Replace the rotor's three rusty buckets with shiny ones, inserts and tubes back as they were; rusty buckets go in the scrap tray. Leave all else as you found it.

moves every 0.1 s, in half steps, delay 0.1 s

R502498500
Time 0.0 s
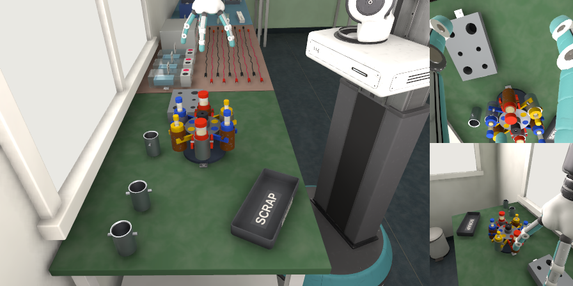C536 R490583516500600500535500406158t500410647i585472647m553573647r447573647l415472647e569463486

B502505500
B506517500
B512532500
B517543500
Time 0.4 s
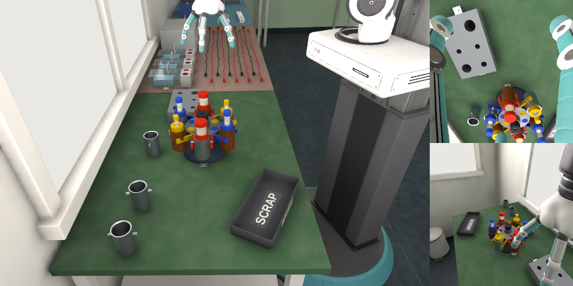C536 R490583509500600499535499406158t500410647i585472647m553573647r447573647l415472647e569463479

B518547500
B517543500
B512532500
B506516500
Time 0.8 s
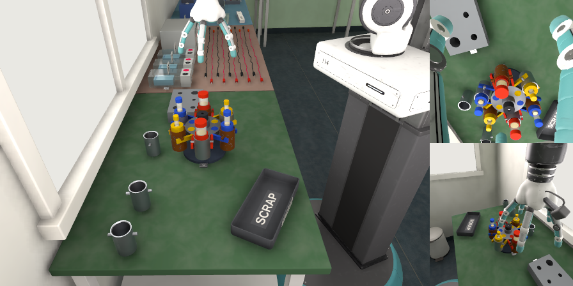C536 R490583489500600500535500406158t500410647i585472647m553573647r447573647l415472647e569463463

hold
hold
hold
hold
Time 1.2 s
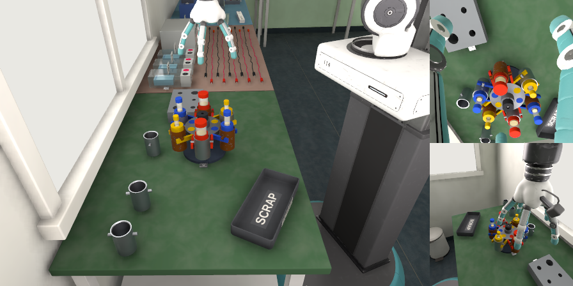C536 R490583489500600500535500406158t500410647i585472647m553573647r447573647l415472647e569463459

hold
hold
hold
hold
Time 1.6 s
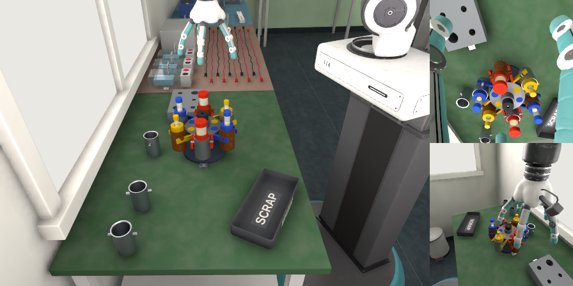C536 R490583488500600500535500406158t500410647i585472647m553573647r447573647l415472647e569463459

R500500494500502500500t500502500i498501500m499498500r501498500l502501500
R495502486500504500500t500506500i494502500m497495500r503495500l506502500
R491506478500506500500t500509500i492503500m495493500r505493500l508503500
R487508473500510500500t500510500i490503500m494492500r506492500l510503500
R482510463500514500500t500509500i490503500m494492500r506492500l510503500
